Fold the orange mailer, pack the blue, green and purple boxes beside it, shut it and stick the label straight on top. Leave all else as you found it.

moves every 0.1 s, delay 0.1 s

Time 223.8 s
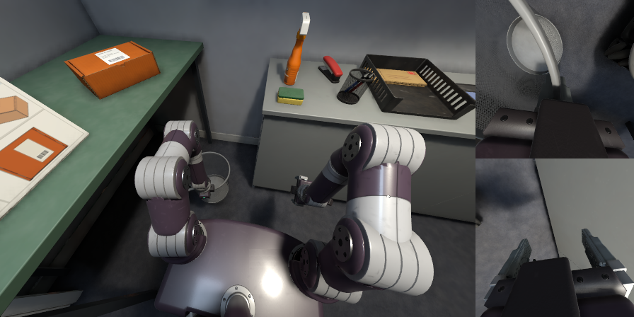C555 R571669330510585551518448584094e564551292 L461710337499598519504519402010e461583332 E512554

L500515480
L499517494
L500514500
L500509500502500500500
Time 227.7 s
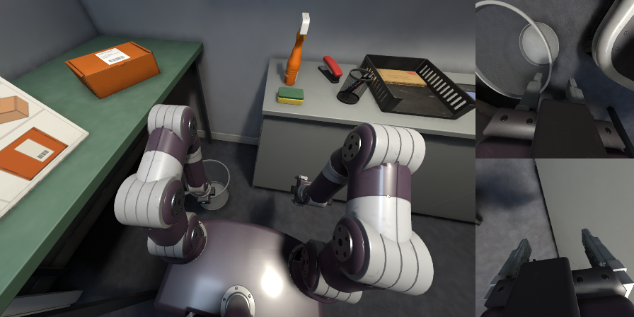C555 R571669330510585551518448584094e564551293 L466684325499599517504517402045e466558317 E512554

hold
L499500499
hold
hold
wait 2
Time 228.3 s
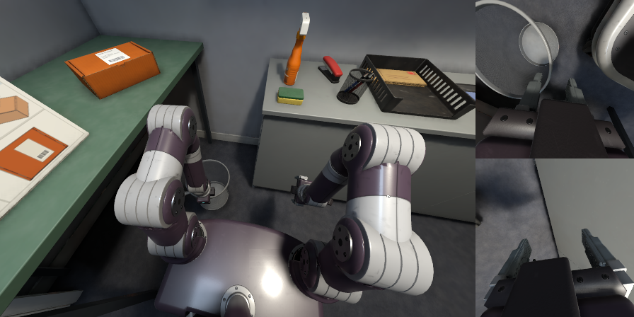C555 R571669330510585551518448584094e564551293 L465685325499599517504517402045e466558317 E512554

hold
hold
hold
hold
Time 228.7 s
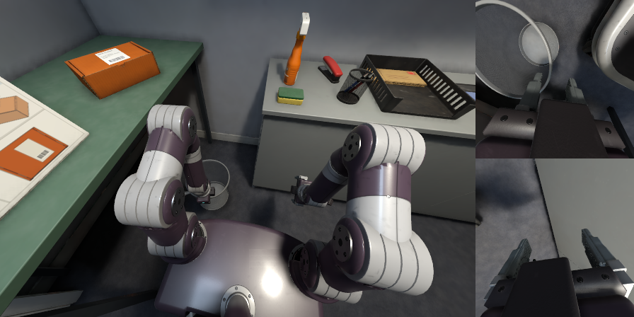C555 R571669330510585551518448584094e564551293 L465685325499599517504517402045e466558317 E512554

hold
hold
hold
hold
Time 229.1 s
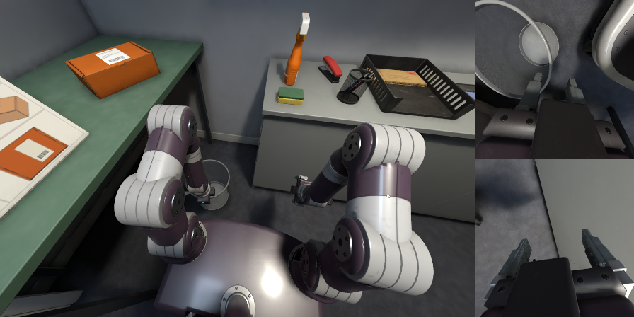C555 R571669330510585551518448584094e564551293 L465685325499599517504517402045e466558317 E512554

done
